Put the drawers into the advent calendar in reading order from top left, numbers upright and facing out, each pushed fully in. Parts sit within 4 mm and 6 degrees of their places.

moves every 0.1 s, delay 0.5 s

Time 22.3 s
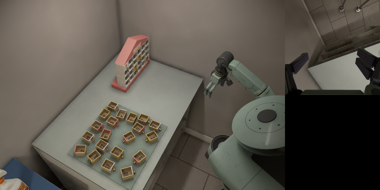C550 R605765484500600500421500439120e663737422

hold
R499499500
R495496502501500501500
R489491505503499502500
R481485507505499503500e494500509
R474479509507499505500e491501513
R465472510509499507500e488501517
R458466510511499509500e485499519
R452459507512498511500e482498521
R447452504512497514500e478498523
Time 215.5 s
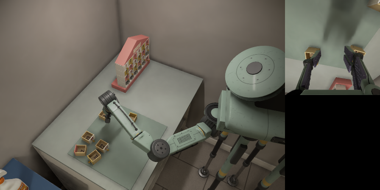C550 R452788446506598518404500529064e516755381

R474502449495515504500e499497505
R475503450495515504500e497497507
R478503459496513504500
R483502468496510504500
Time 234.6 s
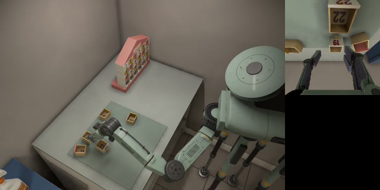C550 R425789422447579532449501414064e531769360

R499507500
R497521502
R496532503e499514501
R496533503e501514500
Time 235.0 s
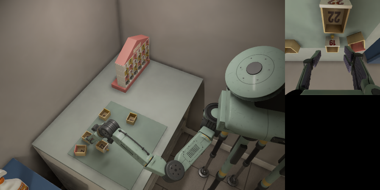C550 R425789422447579531449500414064e531769360

R497525501500499500500
hold
hold
hold
R500500500
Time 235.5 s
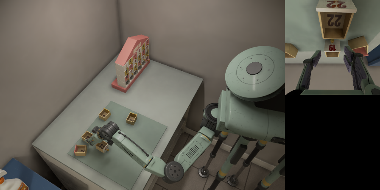C550 R424797423447579531449500414064e531773360

R500501500500500500476
hold
hold
hold
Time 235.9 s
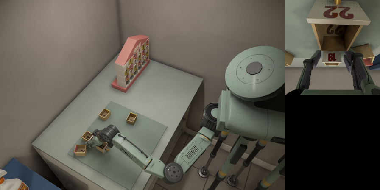C550 R423803423447579531450500413064e531776360

hold
hold
hold
hold
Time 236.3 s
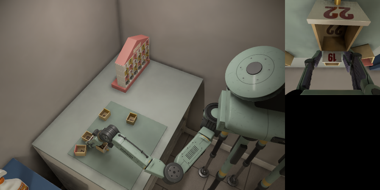C550 R423803423447579531450500413056e531776360

R500492500
R500479500
R504466506
R512460516
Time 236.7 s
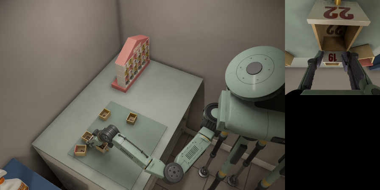C550 R423803423447579531450500413049e531776360

R520469528e499478501
R528484538e500486500
R532498542e500492500
R533503544
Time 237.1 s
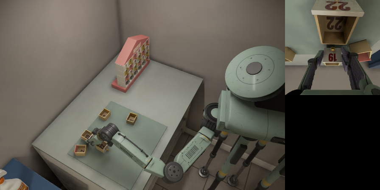C550 R423798423447579531450500413049e531775360

R533504544
R534504546e493496507
R533503544e491492510
R534503545e488491514
